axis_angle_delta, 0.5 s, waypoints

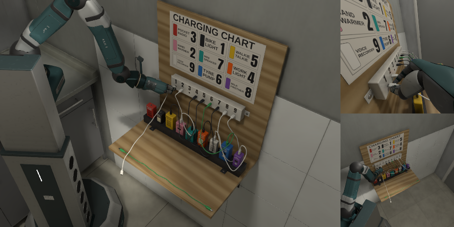R 129 -574 1066, 58 -58 -57, -69 -73 3, 0, tips 14 37 123, 16 57 126, 7 45 62. Base. Camera -1053 -638 1989, 74 4 -67, 6 -100 0

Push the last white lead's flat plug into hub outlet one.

position: 0.1 -0.1 0.2; rotation: -0.11 0.64 -0.76 0.6; thumb: 0.6 2.6 -1.3; index: 0.6 -3.0 -1.5
